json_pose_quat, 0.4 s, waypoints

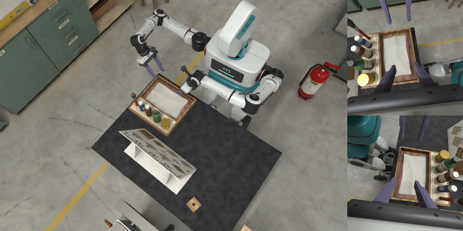R 312 -370 187, 4 50 -87, 100 -7 0, 60. L 325 -188 187, -3 -42 -91, -100 7 0, 60. Base. Camera 1018 300 1698, -31 -26 -91, -55 83 -5
{"right": {"position": [0.312, -0.370, 0.187], "rotation": [0.176, -0.707, -0.658, -0.189], "gripper": 0.060}, "left": {"position": [0.325, -0.188, 0.187], "rotation": [0.158, 0.668, -0.713, 0.148], "gripper": 0.060}, "base": [0.000, 0.000, 0.000]}

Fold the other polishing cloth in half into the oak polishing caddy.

{"done": true}
